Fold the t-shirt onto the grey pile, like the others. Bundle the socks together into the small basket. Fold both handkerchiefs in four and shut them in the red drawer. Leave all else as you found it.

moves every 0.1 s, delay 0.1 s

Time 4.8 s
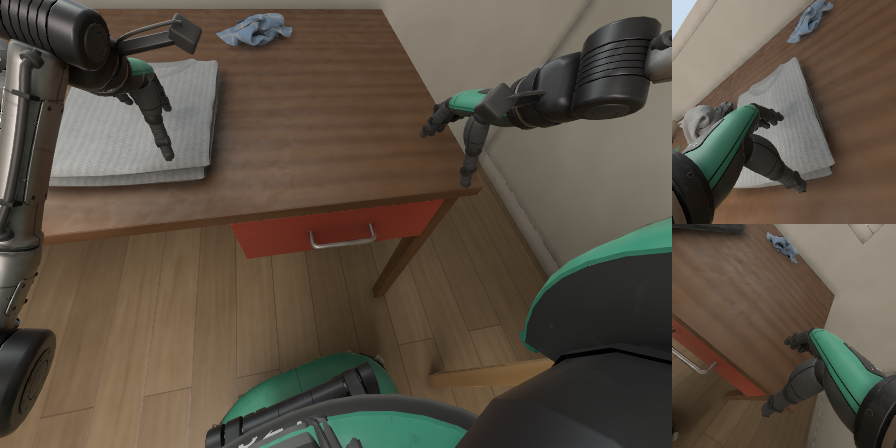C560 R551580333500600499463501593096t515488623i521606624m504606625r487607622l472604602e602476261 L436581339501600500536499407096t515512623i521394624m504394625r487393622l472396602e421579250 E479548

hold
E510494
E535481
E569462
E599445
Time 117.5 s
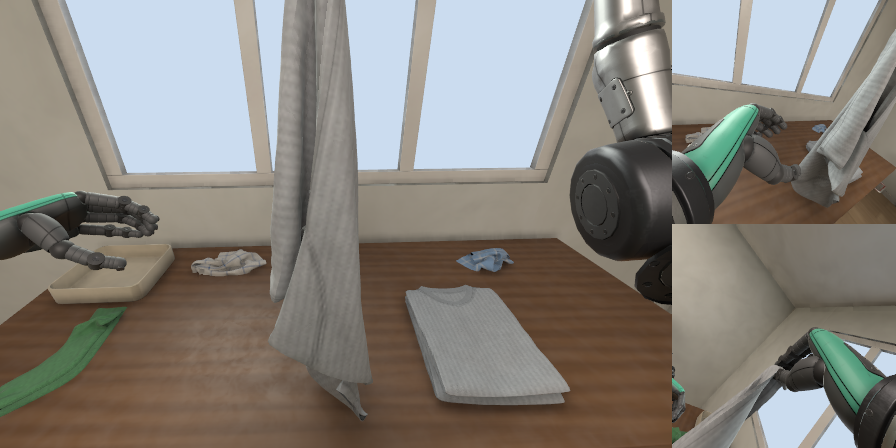C528 R497454342419555521443418496000t517538625i521552626m505549626r488547621l472549609e564520299 L432549329587549510497526403062t515492624i521414625m504415625r487414622l473412609e374558221 E497525

R500499499500500500500
hold
hold
hold
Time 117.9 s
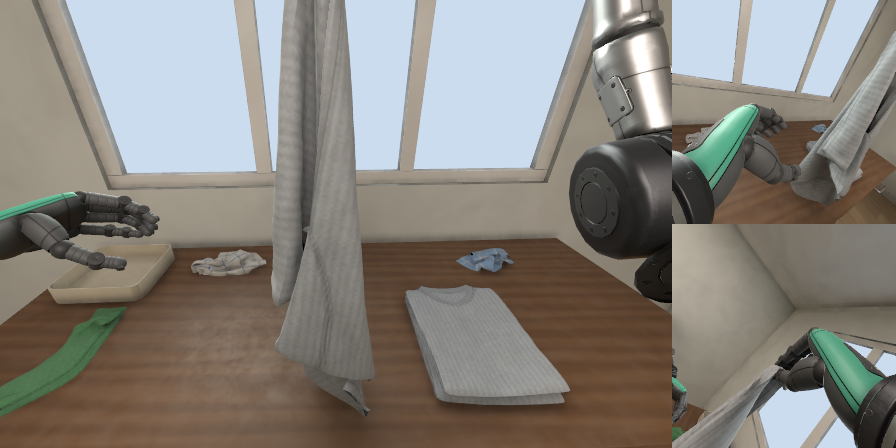C528 R497454342420556521442418496000t517538625i521552626m505549626r488547621l472549609e564519299 L432549329587549510497526403062t515492624i521414625m504415625r487414622l473412609e374558222 E497525

hold
hold
hold
hold
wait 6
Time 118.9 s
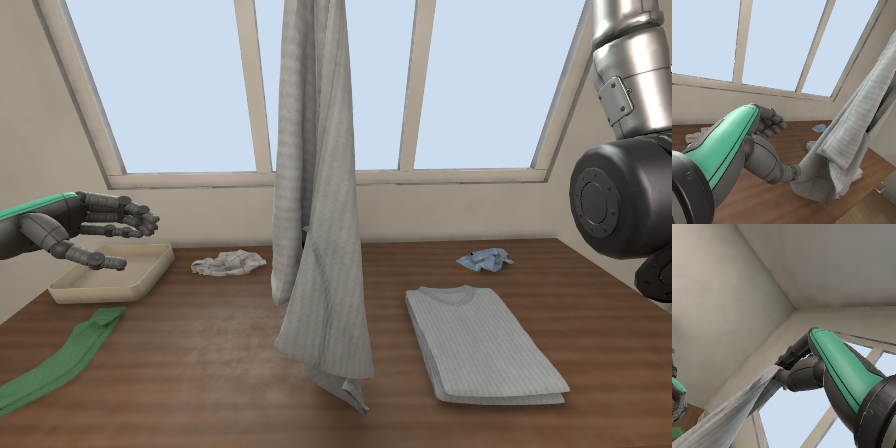C528 R497454342420556521442418496000t517538625i521552626m505549626r488547621l472549609e564520299 L432549329587549510497526403062t515492624i521414625m504415625r487414622l473412609e374558221 E497525

hold
hold
hold
hold
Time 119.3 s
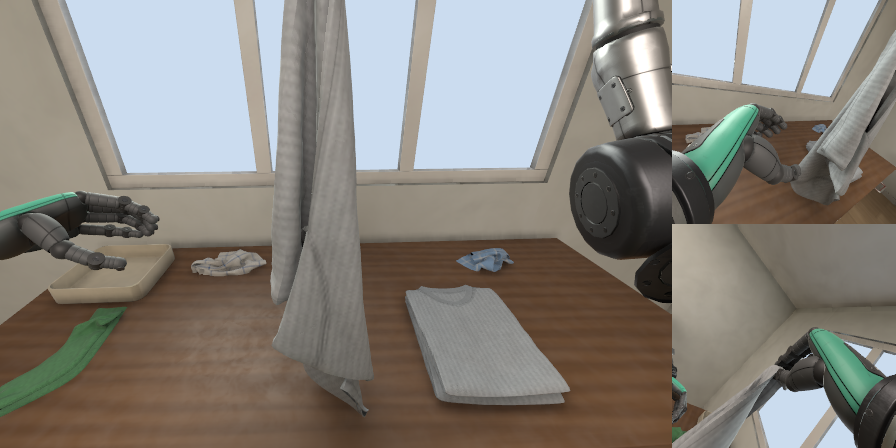C528 R497454342420556521442418496000t517538625i521552626m505549626r488547621l472549609e564520299 L432549329587549510497526403062t515492624i521414625m504415625r487414622l473412609e374558221 E497525

hold
hold
hold
hold
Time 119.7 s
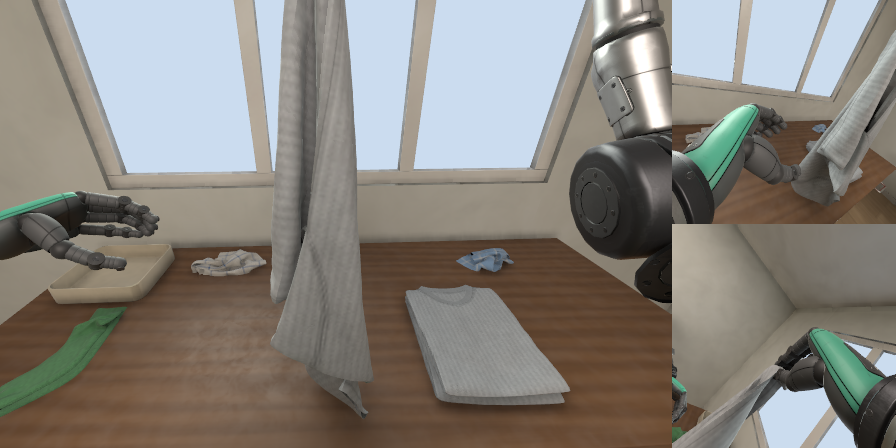C528 R497454342420556521442418496000t517538625i521552626m505549626r488547621l472549609e564520299 L432549329587549510497526403062t515492624i521414625m504415625r487414622l473412609e374558221 E497525

hold
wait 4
R501499499500499500500 L502501501499502499500t500496500i500503500m500502500r500502500l500501500
R501499498 L504502502498504498500t500495500i500502500m500501500r500505500l500505500
R501499497500498500500 L506504504498506498500t501482499i500509500m500505499
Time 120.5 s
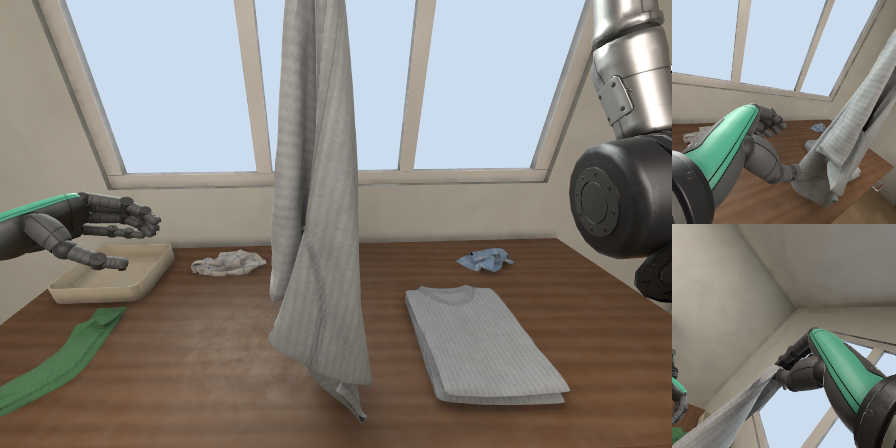C528 R497454342419556520443418496000t517538625i521552626m505549626r488547621l472549609e564519299 L432549329587548508495525403060t515490624i521416625m504416625r487415622l473413610e374557222 E497525

R501500495500497500500 L508505505497508498500t500497500i500503500m500504500
R500500495500497500500 L507505505497508498500t501488499i500507500m500505500e497477514
R500499496500497500500 L504505505498507498500t500506501i500499500m500501500e500494515
R500499495500497500500 L504505505498507498500
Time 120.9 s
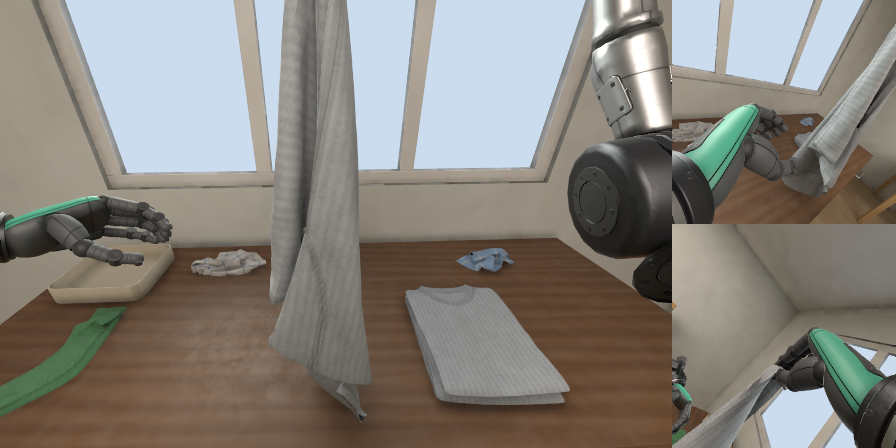C528 R497454340419556517443418494000t517538625i521552626m505549626r488547621l472549609e564519299 L435551330589546496485521403043t516479624i521422625m504421625r487419622l473417609e372549227 E497525

R500499494500496500500 L506505505497508498500m500499500
R500500495500496500500 L508507506496509498500
R501499495500497500500 L509507506496509498500
R501499495499497500500 L509506506497509497500
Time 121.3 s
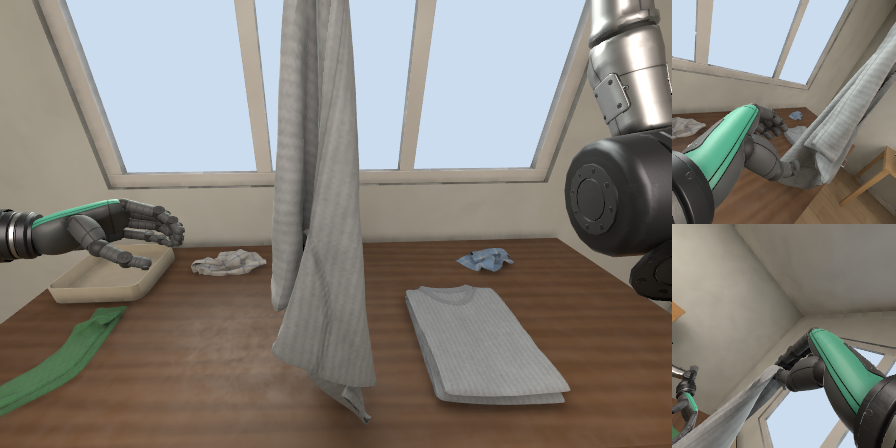C528 R497454338418555513443418490000t517538625i521552626m505549626r488547621l472549609e563519299 L438554332589542483473517405051t515486625i521420625m504420625r487419622l473417609e375558236 E497525

R502499494499496500500 L509506506497509497500
R501500494500496500500 L509506506497510498500
R501500494500497500500 L509506505497510498500
R500499495500497500500 L509506505497509498500
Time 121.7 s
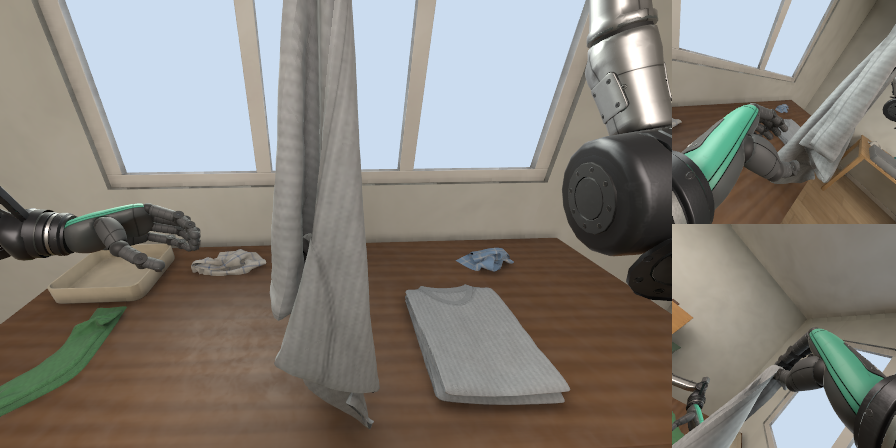C528 R497454335417555508444418488000t517538625i521552626m505549626r488547621l472549609e562519299 L442556334587538468460514409051t515486625i521420625m504420625r487419622l473417609e380565247 E497525

R501499495500496500500 L509507506497509498500
R501499494500496500500 L509506506497509498500
R500499494500496500500 L509506505496509498500
R500499494500497500500 L509506505496510498500
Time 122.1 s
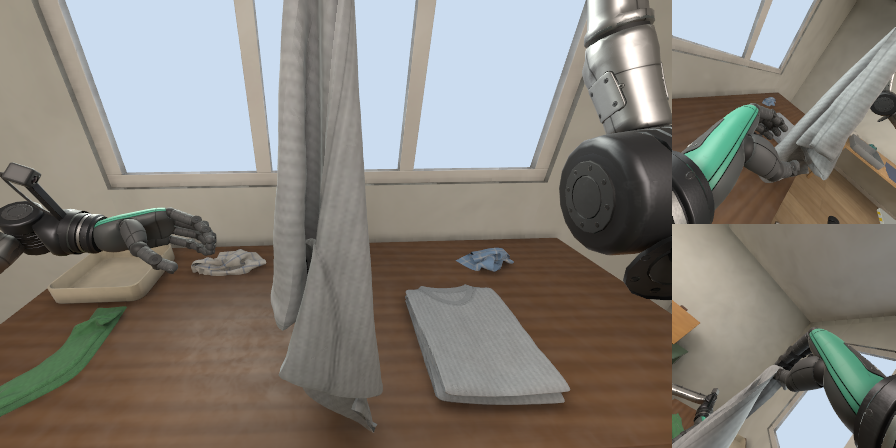C528 R497454333417555504445418485000t517538625i521552626m505549626r488547621l472549609e562519299 L446559336583533454449511415051t515486625i521420625m504420625r487419622l473417609e386569256 E497525

R501500494500497500500 L509506506497510497500
R501500495500496500500 L509507506497509497500
R500499495500496500500 L510507505497509498500
R500499494500497500500 L509506505497509498500
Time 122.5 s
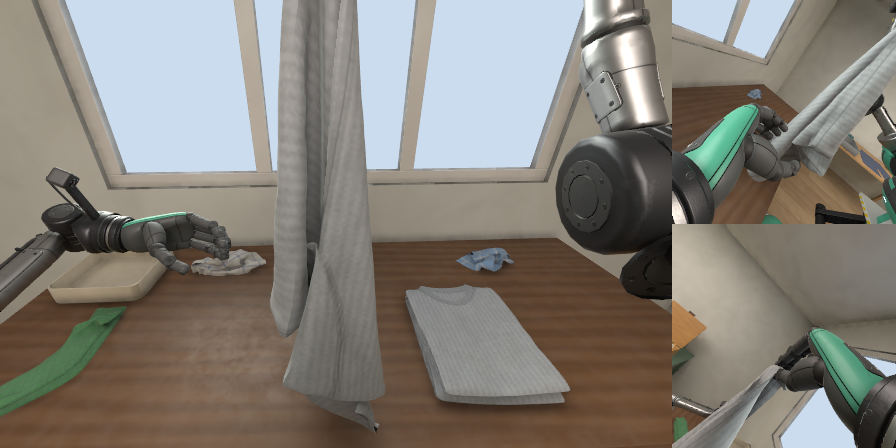C528 R498454331417555500446418482000t517538625i521552626m505549626r488547621l472549609e561519299 L449562338576527441437509423051t515486625i521420625m504420625r487419622l473417609e393570266 E497525

R501499494500497500500 L509506505497510498500
R501499495500497500500 L509506505497509498500
R501499496500497500500 L508505504498507498500
R501500497 L505503502499504499500
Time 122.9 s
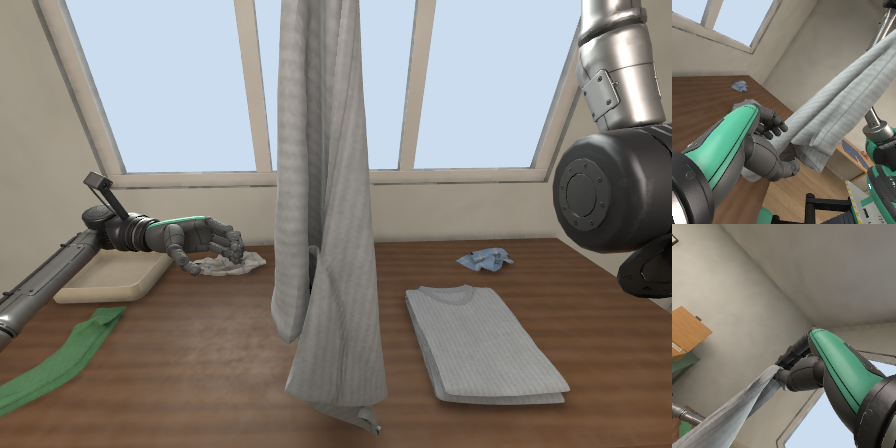C528 R498453328417555496447418480000t517538625i521552626m505549626r488547621l472549609e560518299 L453564340568521430427508432051t515486625i521420625m504420625r487419622l473417609e401570274 E497525

R500499498500499500500 L502501500499502500500
hold
hold
R500500499 L500499500
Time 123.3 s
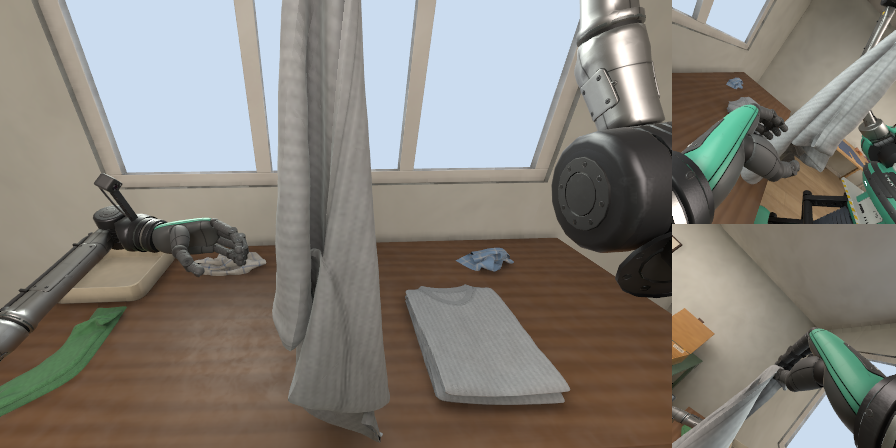C528 R498453328417555495447418479000t517538625i521552626m505549626r488547621l472549609e560518299 L454565340566520428425508434051t515486625i521420625m504420625r487419622l473417609e404569277 E497525

hold
hold
hold
hold
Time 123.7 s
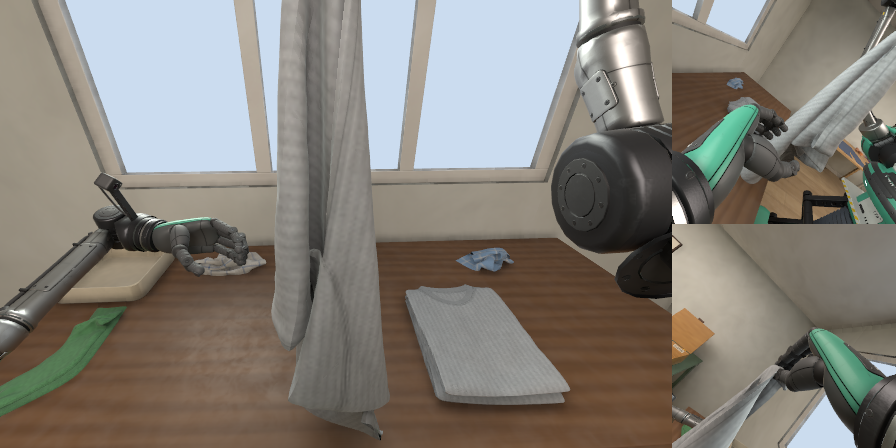C528 R498454328417555495447418479000t517538625i521552626m505549626r488547621l472549609e560518299 L454565340566520428426508434051t515486625i521420625m504420625r487419622l473417609e404569277 E497525

hold
hold
hold
hold
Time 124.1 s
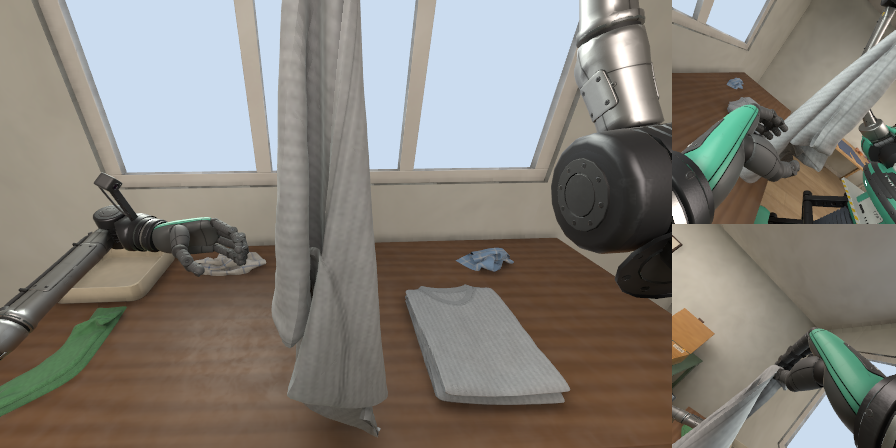C528 R498454328417555495447418479000t517538625i521552626m505549626r488547621l472549609e560518299 L454565340566520428426508434051t515486625i521420625m504420625r487419622l473417609e404569277 E497525

hold
hold
hold
hold
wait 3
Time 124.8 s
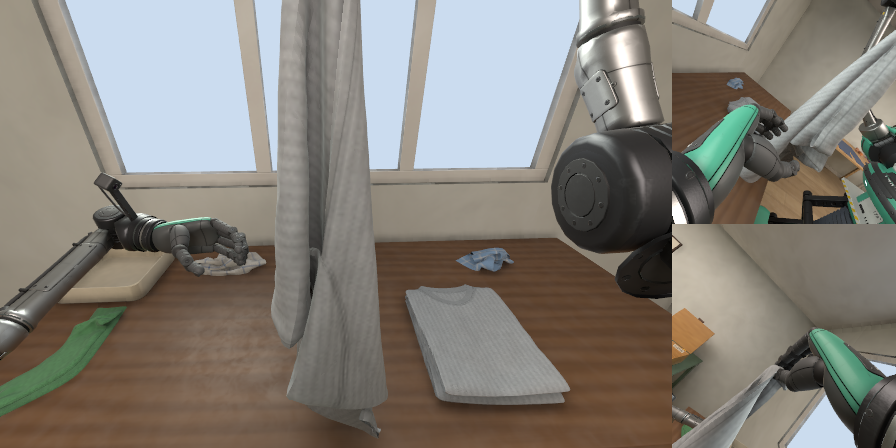C528 R498454328417555495447418479000t517538625i521552626m505549626r488547621l472549609e560518299 L454565340566520428426508434051t515486625i521420625m504420625r487419622l473417609e404569277 E497525

hold
hold
hold
hold
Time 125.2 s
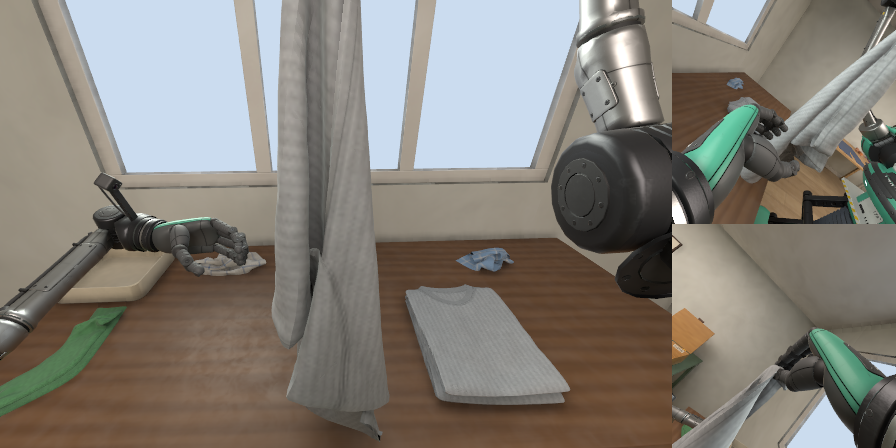C528 R498454328417555495447418479000t517538625i521552626m505549626r488547621l472549609e560518299 L454565340566520428426508434051t515486625i521420625m504420625r487419622l473417609e404569277 E497525

hold
hold
L504498498t500498500i500502500m500501500r500502500l500501500
L509497495500501500500i500501500m499500500r500506500l500505500
L514496492500502500500t500488499i500506500m500503500r500505500
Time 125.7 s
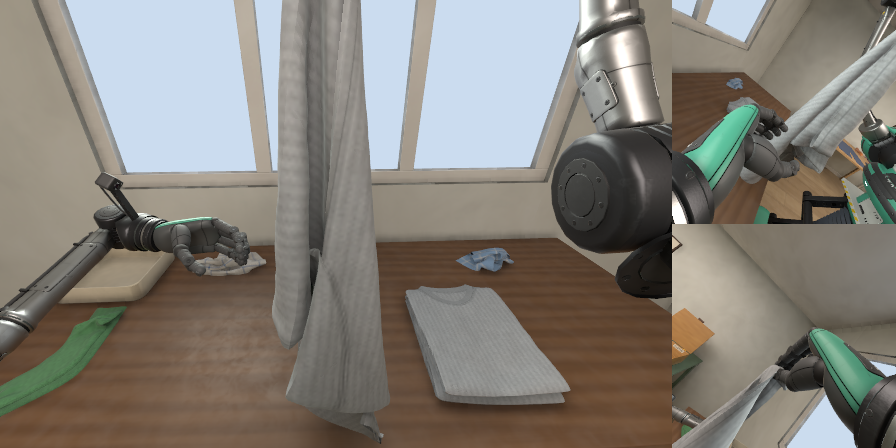C528 R498454328417555495447418479000t517538625i521552626m505549626r488547621l472549609e560518299 L455564340566520428425508434050t515485625i521421625m504420625r487420622l473418609e404569277 E497525

L517495490500502500500t500498500i500502500m500502500r500502500l500500499
L518494489501502500500t500495499i500503500r500501500l500501500
L518495488501502500500t500503500m500503500
L518497488500502500500e497504495
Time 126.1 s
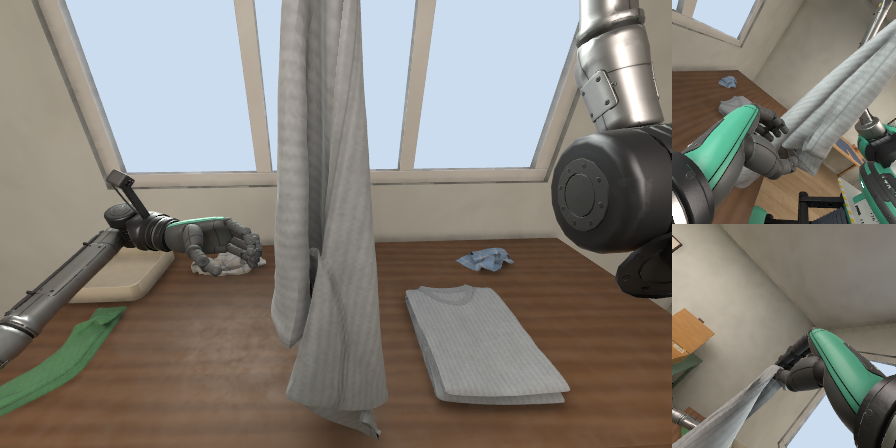C528 R498454328417555495447418479000t517538625i521552626m505549626r488547621l472549609e560518299 L462562335564521426423509436041t515479624i521425625m504422625r487424622l473421609e403572275 E497525

L517498487e496503495
L517498487500502500500e497505494
L516498486500502499500e498505495
L515500486
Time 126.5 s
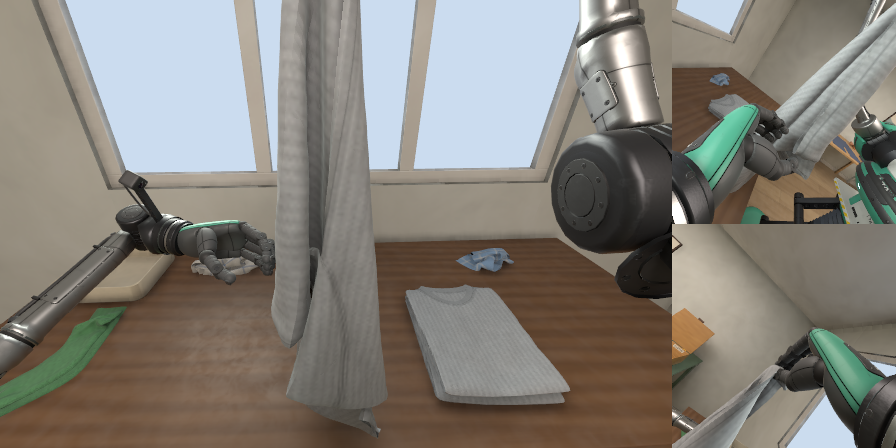C528 R498454328417555495447418479000t517538625i521552626m505549626r488547621l472549609e560518299 L469562330562521424421508439041t515481624i521425625m504425625r487424622l473422609e402573273 E497525

L514500485
L514502485
L514503484
L514504483
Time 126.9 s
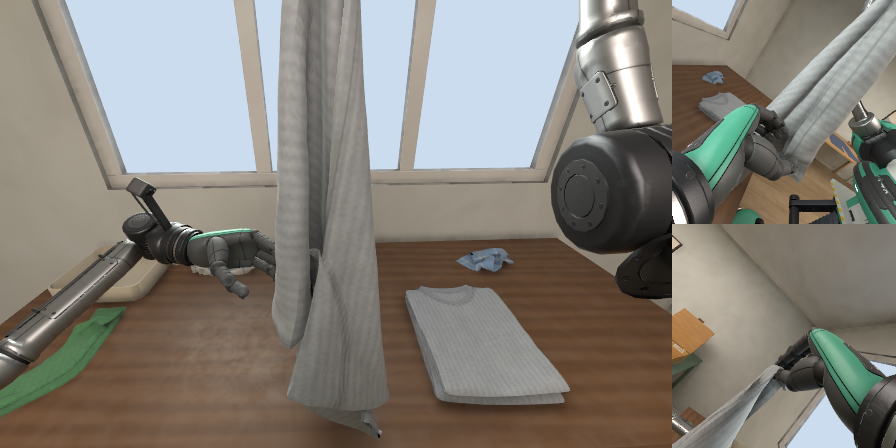C528 R498454328417555495447418479000t517538625i521552626m505549626r488547621l472549609e560519299 L476562324561520424421509439041t515482624i521425625m504425625r487424622l473422609e401576270 E497525

L512505483
L510505486
L507503490
L503502495
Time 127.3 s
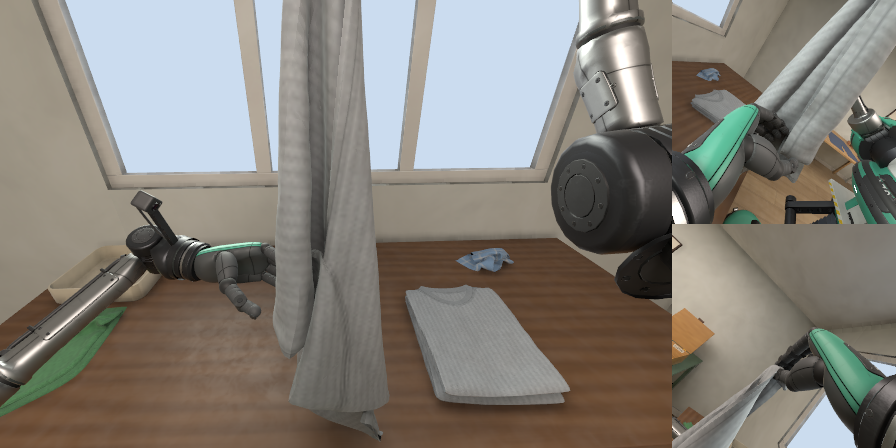C528 R498454328417555495447418479000t517538625i521552626m505549626r488547621l472549609e560519299 L480564317561520424421509439041t515482624i521425625m504425625r487424622l473422609e399579266 E497525

hold
L500500500
hold
hold
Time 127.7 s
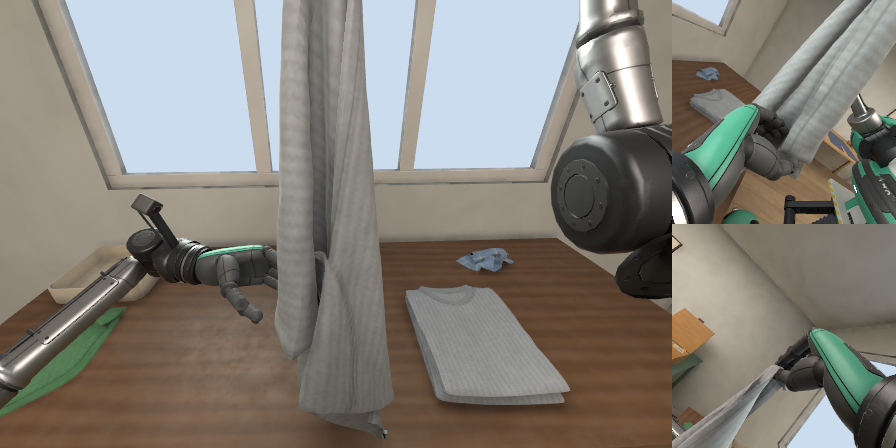C528 R498454328417555495447418479000t517538625i521552626m505549626r488547621l472549609e560519299 L481565316561520424421509439041t515482624i521425625m504425625r487424622l473422609e399580265 E497525

R500499499
hold
hold
hold
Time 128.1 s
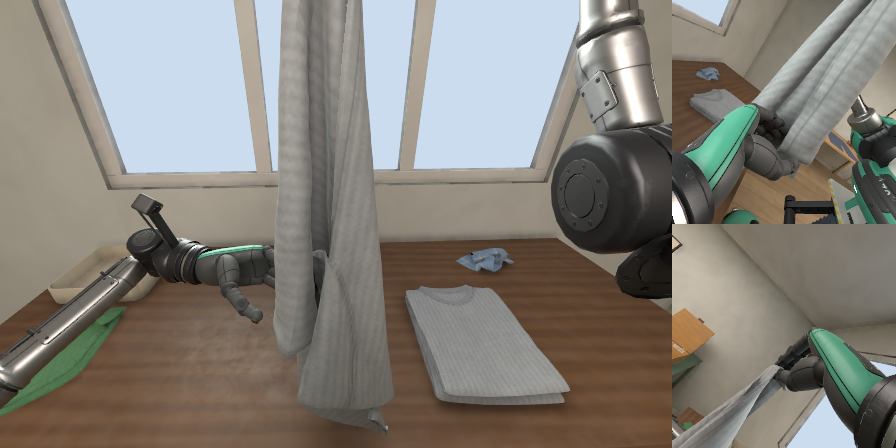C528 R498454328417555495447418479000t517538625i521552626m505549626r488547621l472549609e560519299 L481565316561520424421509439041t515482624i521425625m504425625r487424622l473422609e399580265 E497525

hold
hold
hold
hold
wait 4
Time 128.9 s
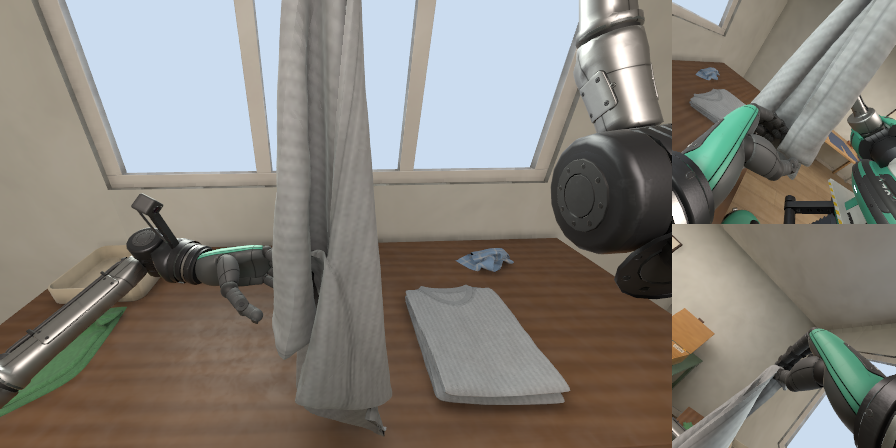C528 R498454328417555495447418479000t517538625i521552626m505549626r488547621l472549609e560519299 L481565316561520424421509439041t515482624i521425625m504425625r487424622l473422609e399580265 E497525

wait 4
L503500497
L505500495
L504500496
hold
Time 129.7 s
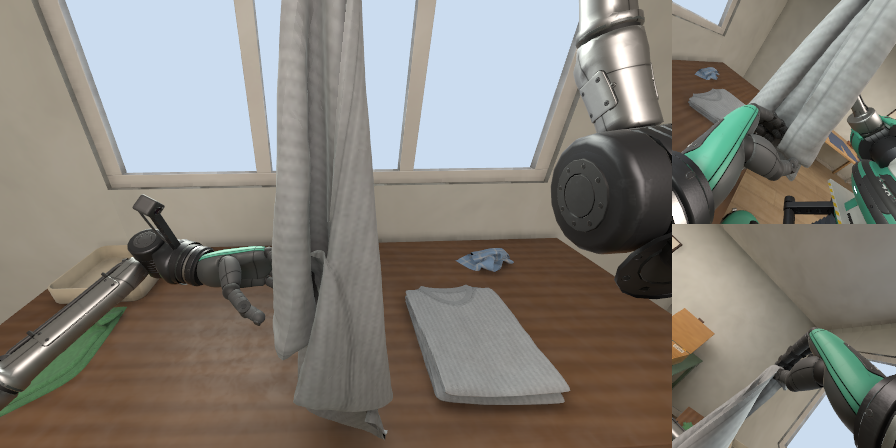C528 R498454328417555495447418479000t517538625i521552626m505549626r488547621l472549609e560519299 L482565315561520424421509439041t515482624i521425625m504425625r487424622l473422609e399580264 E497525

hold
hold
hold
hold
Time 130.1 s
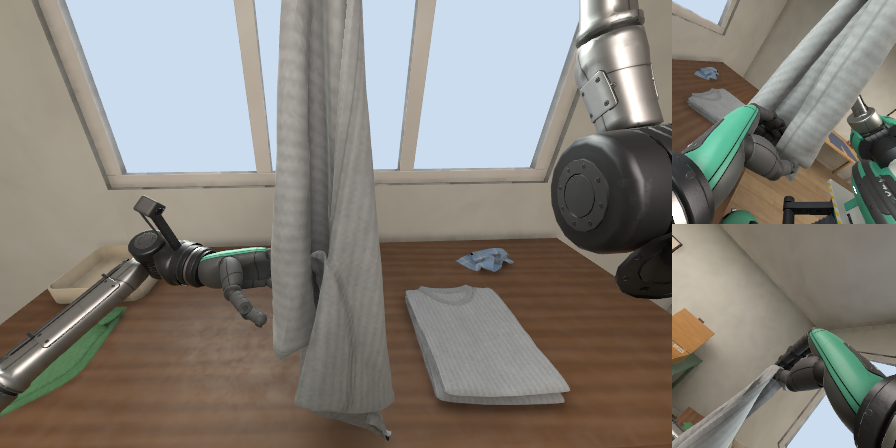C528 R498454328417555495447418479000t517538625i521552626m505549626r488547621l472549609e560519299 L482565315561520424421509439041t515482624i521425625m504425625r487424622l473422609e399580264 E497525

Lt500498500i500503500m500502500r500503500l500502500
Lt500495500i500505500m500505500r500505500l500504500
Li500505500r500505500
Lt500496500i500505500m500505500r500505500l500504500
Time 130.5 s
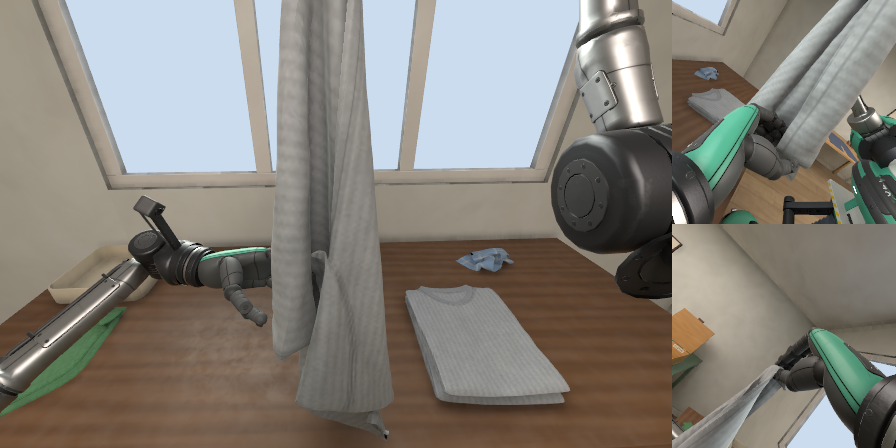C528 R498454328417555495447418479000t517538625i521552626m505549626r488547621l472549609e560519299 L482565315561520424421509439037t515480624i521428625m504427625r487427622l473424609e399580264 E497525

Lt500496500i500505500m500505500r500505500l500504500
Lt500496500i500505500m500505500r500505500l500504500
Lt500496500i500505500m500505500r500505500l500505500
Lt500496500i500505500m500505500r500505500l500505500
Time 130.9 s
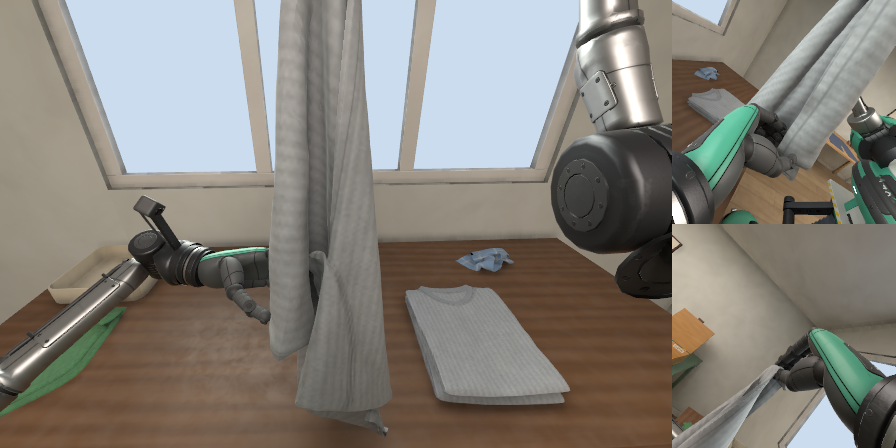C528 R498454328417555495447418479000t517538625i521552626m505549626r488547621l472549609e560519299 L482565315561520424421509439026t515475624i521434625m504434625r487433622l472429609e399580264 E497525

Lt500496500i500505500m500505500r500505500l500505500
Lt499496500i500505500m500505500r500505500l500505500
Lt499496500i500505500m500505500r500505500l500506500
Lt500496500i500505500m500505500r500506500l500506500
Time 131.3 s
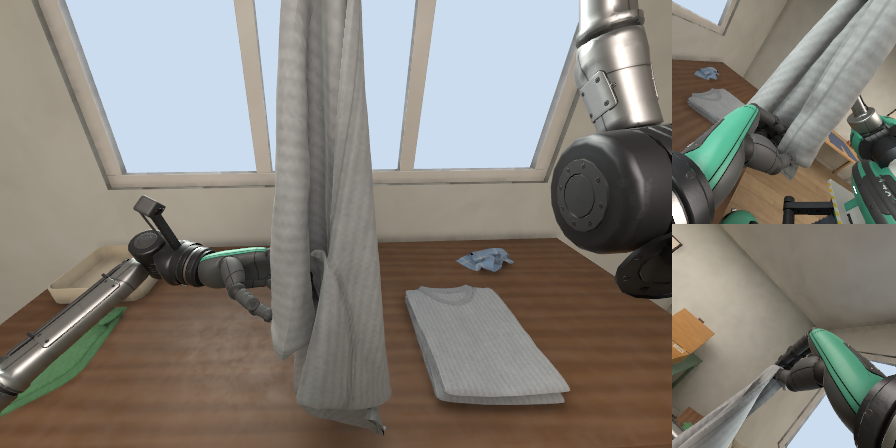C528 R498454328417555495447418479000t517538625i521552626m505549626r488547621l472549609e560519299 L482565315561520424421509439015t515470624i521440626m504440625r487439622l472435609e399580264 E497525

Lt500495500i500506500m500505500r500506500l500506500
Lt500495500i500506500m500505500r500506500l500506500
Lt500495500i500506500m500505500r500506500l500506500
Lt500495500i500506499m500505500r500506500l500506500
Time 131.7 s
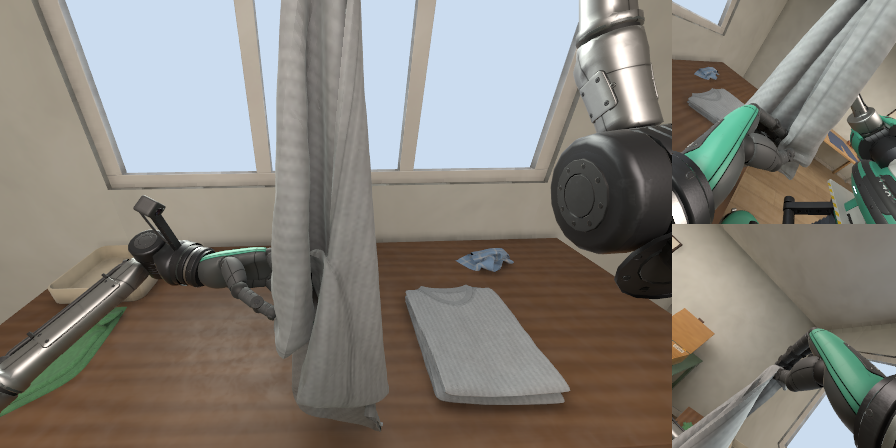C528 R498454328417555495447418479000t517538625i521552626m505549626r488547621l472549609e560519299 L482565315561520424421509439003t515465624i521447626m504446625r487446622l472443610e399580264 E497525

Lt500495500i500505498m500505500l500506500
Lt500493500m500505500
Lt501490497i500506498m500502499
Lt503473489i498516494m501507496
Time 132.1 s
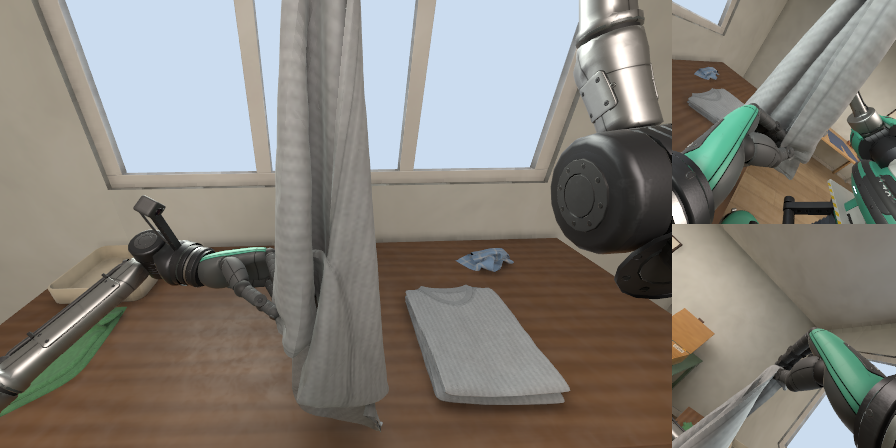C528 R498454328417555495447418479000t517538625i521552626m505549626r488547621l472549609e560519299 L482565315561520424421509439000t514463626i521449625m504451626r487452622l472450610e399580264 E497525

Lt506459477i497524488m501512493r500501500
Lt507457473i495525486m501514492
Lt506458474i495524487m500514492
hold
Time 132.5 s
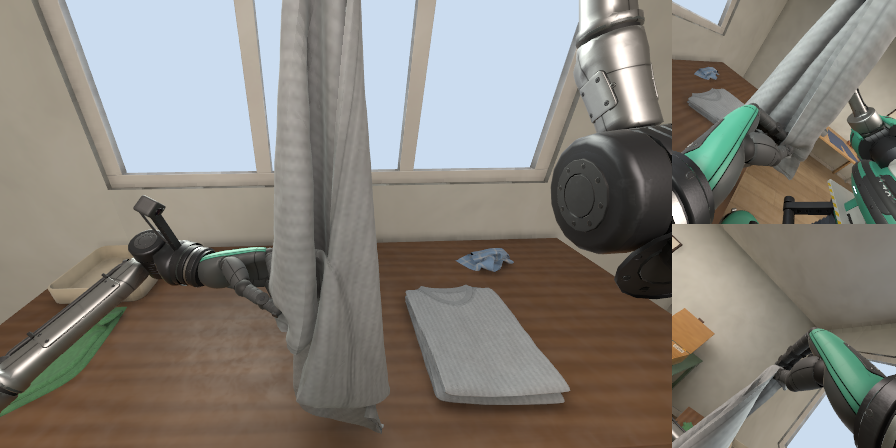C528 R498454328417555495447418479000t517538625i521552626m505549626r488547621l472549609e560519299 L482565315561520424421509439000t515459624i522451625m507450626r487453622l472451610e399580264 E497525

Lt506459475
hold
hold
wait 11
R505500501500503500500 L492495501503499502500
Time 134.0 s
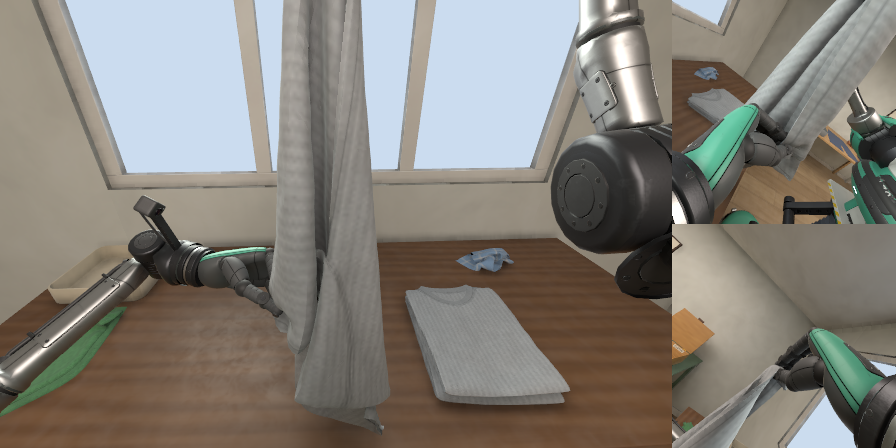C528 R498454328417555495447418479000t517538625i521552626m505549626r488547621l472549609e560519299 L482565315561520424421509439000t514458624i521451625m504450626r487453622l472451610e399580264 E497525

R510500502500506500500 L484488502506497503500
R516501504500509500500 L475481503510494504500
R520502505500512500500 L469477503512492504500
R521502505500513500500e524509499 L468475503513492505500
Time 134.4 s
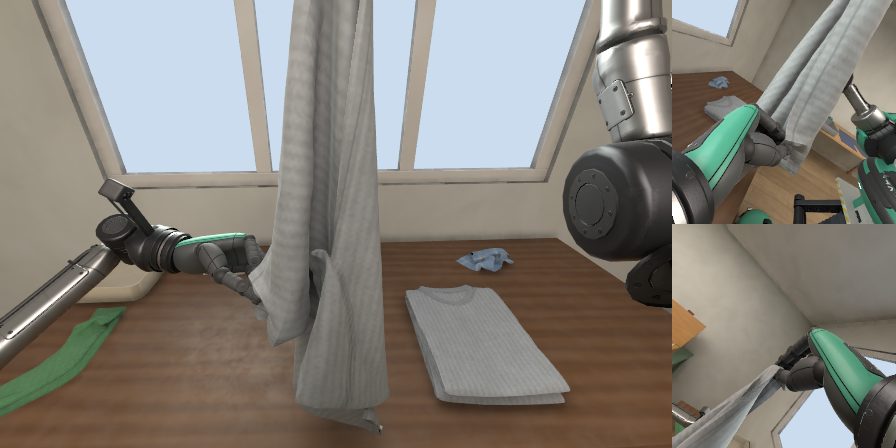C528 R503454330417555504445418485000t517538625i521552626m505549626r488547621l472549609e564521299 L474559316565532431425512435000t514458624i521451625m504450626r487453622l472451610e395577262 E497525

R520502504500513500500 L469474504514492505500e481480489
R519502504500513500500 L472473505514492505500e483480489
R518503504500513500500 L475472504513492504500
R517503503500512500500 L478472504513491504500
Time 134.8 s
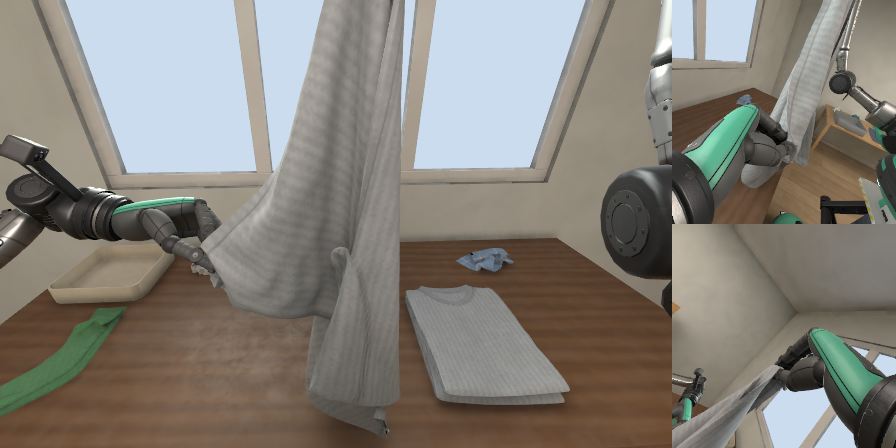C528 R511456333419555520443418496000t517538625i521552626m505549626r488547621l472549609e573525299 L462549319570549447432521429000t514458624i522450625m504450626r487453622l472451610e386569257 E497525

R516504502499511500500 L480473504513491505500
R516503501499510500500 L482472504513490505500
R515504502499509500500 L483471504512490504500
R514504502499508500500 L484471504512490504500
